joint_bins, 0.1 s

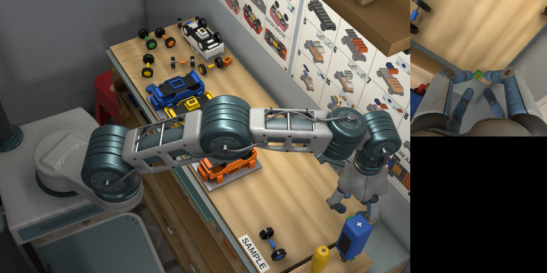R joints 58 -29 54 45 -10 78 -14, 629 -375 106, 6 1 -100, 100 -7 6, 38, tips 0 -29 157, 29 0 158, 0 28 157, -29 0 157. Torso joints 543. Base. Camera 51 -813 1135, 26 57 -78, 91 -42 0

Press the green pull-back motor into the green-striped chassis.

128 129 133 127 131 124 123 61 128 128 128 128 128 128 128 128 128 128 128 128 128 128 128 128
